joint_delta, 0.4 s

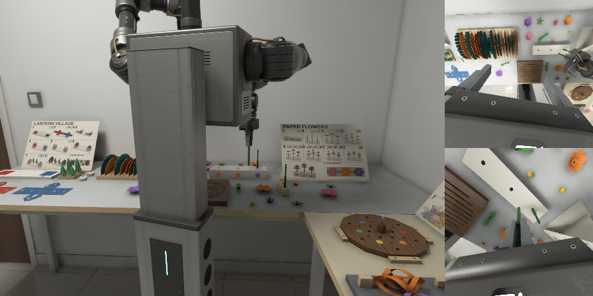R joints 98 9 -117 101 -63 3 110, 484 -88 186, 0 0 -100, 94 -33 0, 9. L joints 147 25 -124 104 -73 48 161, 471 228 543, 0 0 -100, 0 -100 0, 110. Torso joints 853. Base. Camera -741 -369 474, 92 32 -24, 32 -95 -1

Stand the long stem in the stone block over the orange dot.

R490440504411501530439497 L500500501500500500501500 B500500500
